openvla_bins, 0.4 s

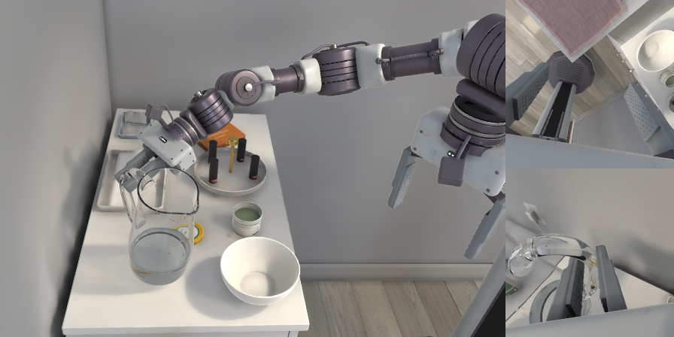R -243 32 896, -70 64 -31, -70 -53 47, 17. L 233 68 630, -10 79 60, -66 -50 55, 104. Camera 771, 10 -79 -60

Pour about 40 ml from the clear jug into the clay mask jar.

96 123 146 119 170 155 1 128 128 128 128 128 128 255
